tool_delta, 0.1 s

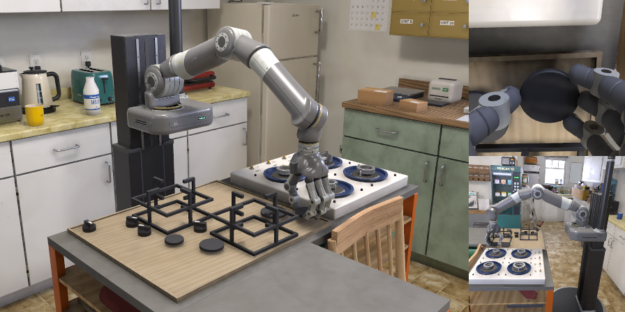R 211 595 1402, 1 100 0, 63 -1 -77, 59, tips 0 -39 176, 30 31 178, 0 43 178, -30 31 177. Base. Camera 645, 0 30 96, 100 0 0

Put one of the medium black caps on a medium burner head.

R520495467500500501485t500517496i500495499m500484498r500496499
